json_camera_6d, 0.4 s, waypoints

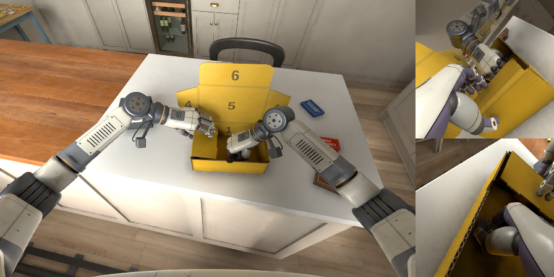R 103 82 697, 4 66 75, -100 -2 8, 0, tips 34 65 101, 21 42 63, 5 40 64, -10 38 59, -22 38 55. L -25 -11 664, 42 39 82, -90 11 41, 57, tips 15 -13 125, 21 -83 126, 4 -86 125, -13 -87 122, -28 -89 109. Base. Head 0 52. Camera 593, 0 -62 -79
{"right": {"position": [0.103, 0.082, 0.697], "rotation": [-0.068, 0.752, -0.656, -0.997, -0.022, 0.078], "gripper": 0.000, "thumb": [0.034, 0.065, 0.101], "index": [0.021, 0.042, 0.063], "middle": [0.005, 0.040, 0.064], "ring": [-0.010, 0.038, 0.059], "little": [-0.022, 0.038, 0.055]}, "left": {"position": [-0.025, -0.011, 0.664], "rotation": [-0.067, 0.913, -0.402, -0.904, 0.115, 0.411], "gripper": 0.057, "thumb": [0.015, -0.013, 0.125], "index": [0.021, -0.083, 0.126], "middle": [0.004, -0.086, 0.125], "ring": [-0.013, -0.087, 0.122], "little": [-0.028, -0.089, 0.109]}, "base": [0.000, 0.000, 0.000], "head": [-0.001, 0.908]}

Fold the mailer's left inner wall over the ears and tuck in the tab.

{"right": {"position": [0.106, 0.090, 0.706], "rotation": [-0.068, 0.753, -0.655, -0.996, -0.009, 0.094], "gripper": 0.000, "thumb": [0.034, 0.055, 0.111], "index": [0.021, 0.042, 0.064], "middle": [0.005, 0.040, 0.064], "ring": [-0.009, 0.037, 0.059], "little": [-0.022, 0.037, 0.055]}, "left": {"position": [-0.022, -0.003, 0.673], "rotation": [-0.069, 0.912, -0.403, -0.953, 0.059, 0.297], "gripper": 0.049, "thumb": [0.016, -0.018, 0.124], "index": [0.021, -0.080, 0.126], "middle": [0.004, -0.082, 0.125], "ring": [-0.013, -0.078, 0.122], "little": [-0.028, -0.081, 0.109]}, "base": [0.000, 0.000, 0.000], "head": [-0.001, 0.907]}
